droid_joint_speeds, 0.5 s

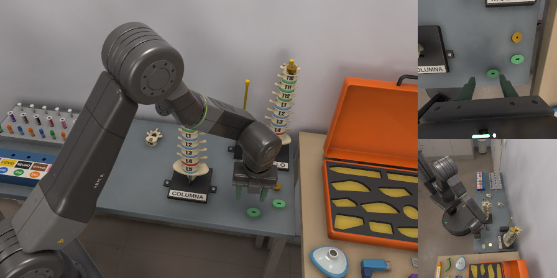R joints 5 49 82 2 48 -50, 593 -106 78, 4 3 -100, 69 -72 1, 55. Torso joints 413. Base. Camera 110 -445 903, 47 50 -72, 75 -66 3

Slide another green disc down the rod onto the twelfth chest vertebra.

[0.02, 0.13, -0.12, -0.07, 0.06, 0.01, 0.50, 0.000, 0.000, 0.000, 0.000]
